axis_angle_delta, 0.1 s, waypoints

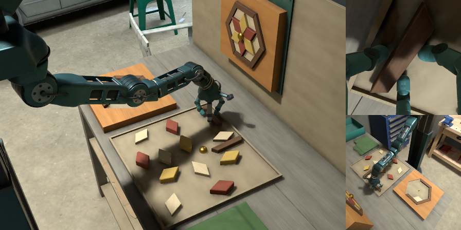R 703 112 30, 0 0 -100, -100 -2 0, 42, tips 0 -30 152, 25 14 152, -25 15 153. Base. Camera 43 -1060 1098, 31 72 -62, 90 -43 -6

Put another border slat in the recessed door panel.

position: 0.0 0.0 0.0; rotation: -0.29 -0.95 0.15 0.2; gripper: 3.3; thumb: 0.0 0.5 0.0; index: -0.4 -0.2 0.1; middle: 0.5 -0.3 0.0
base: 0.0 0.0 0.0
